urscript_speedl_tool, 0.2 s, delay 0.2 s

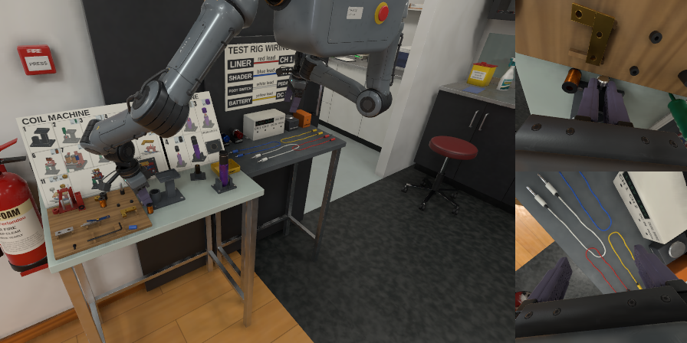R 167 425 1307, -17 98 11, -17 -14 97, 94. L -349 617 814, 18 97 16, -66 0 76, 14. Base. Camera 1523, 2 51 86, 100 -5 0

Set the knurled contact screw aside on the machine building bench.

speedl(in_tool([0.000, 0.000, 0.000, 0.00, 0.00, 0.00]), a=5) # right
rq_move(0) # right
speedl(in_tool([-0.005, -0.066, -0.065, -0.18, 0.23, -1.57]), a=5) # left
rq_move(255) # left
set_base([0.000, 0.000, 0.00])
